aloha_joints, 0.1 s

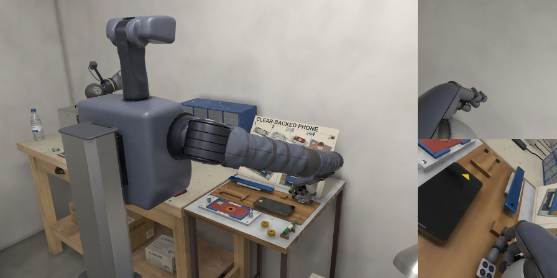R joints 66 28 -81 34 119 -72 -97, 625 -253 11, 0 0 -100, 2 100 0, 10, tips 18 28 107, 18 64 108, 6 44 69, -10 40 61, -21 40 55. L joints 32 19 53 134 62 -85 72, 434 407 526, 71 -68 17, -67 -73 -14, 96, tips 15 12 123, 21 -106 124, 4 -106 125, -13 -107 122, -28 -104 102. Torso joints 807. Base. Camera -552 -718 701, 74 59 -32, 61 -79 -4
[0.566, 0.334, 0.933, 2.335, 1.078, -1.484, 1.250, 1.00, 0.015, 0.012, 0.123, 0.021, -0.106, 0.124, 0.004, -0.106, 0.125, -0.013, -0.107, 0.122, -0.028, -0.104, 0.102, 1.152, 0.495, -1.406, 0.588, 2.077, -1.248, -1.688, 0.11, 0.018, 0.028, 0.107, 0.018, 0.064, 0.108, 0.006, 0.044, 0.069, -0.010, 0.040, 0.061, -0.021, 0.040, 0.055, 0.807, 0.000, 0.000, 0.000]

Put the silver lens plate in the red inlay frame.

[0.567, 0.335, 0.934, 2.337, 1.079, -1.485, 1.251, 1.00, 0.015, 0.012, 0.123, 0.021, -0.106, 0.124, 0.004, -0.106, 0.125, -0.013, -0.107, 0.122, -0.028, -0.104, 0.102, 1.153, 0.548, -1.412, 0.719, 2.062, -1.213, -1.612, 0.00, 0.017, 0.031, 0.105, 0.019, 0.059, 0.106, 0.006, 0.045, 0.067, -0.010, 0.041, 0.059, -0.021, 0.041, 0.053, 0.807, 0.000, 0.000, 0.000]
